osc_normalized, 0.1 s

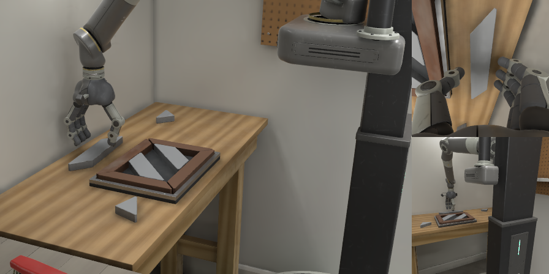R 676 127 60, 0 0 -100, 100 8 0, 70, tips 0 -48 176, 30 46 179, 0 46 178, -30 46 179. Camera -153 1428 639, 33 -87 -35, -93 -36 3

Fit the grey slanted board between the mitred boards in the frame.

[0.001, 0.001, -0.051, 0.000, 0.000, 0.000, 0.16, 0.000, 0.034, 0.000, 0.000, -0.034, 0.000, 0.000, -0.034, 0.000, 0.000, -0.034, 0.000]
